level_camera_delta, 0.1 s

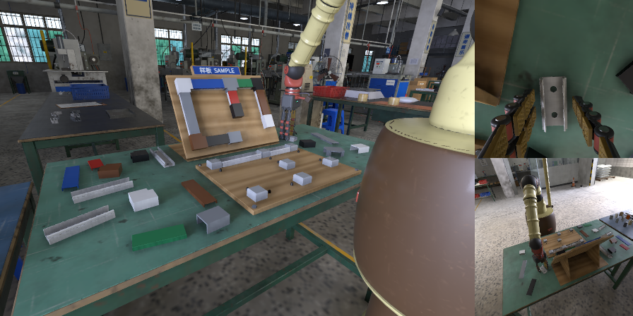R 241 279 1061, 0 100 0, 63 0 78, 52. Base. Camera 307, 1 36 93, 100 -2 0

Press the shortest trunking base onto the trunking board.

R501503499500500500500 B500500500
